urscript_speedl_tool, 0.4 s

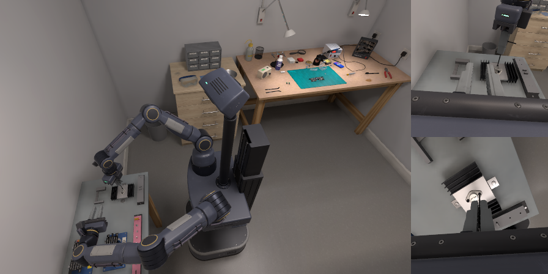R -488 1057 585, 0 100 0, 27 0 96, 2. L -527 1006 415, -18 25 95, 98 0 18, 20. Base. Camera 1150, 0 75 66, 100 0 0

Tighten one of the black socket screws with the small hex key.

speedl(in_tool([0.000, -0.001, 0.009, 0.00, 0.00, -0.85]), a=5) # right
rq_move(255) # right
speedl(in_tool([0.000, 0.000, 0.000, 0.00, 0.00, 0.00]), a=5) # left
rq_move(208) # left
set_base([0.000, 0.000, 0.000])
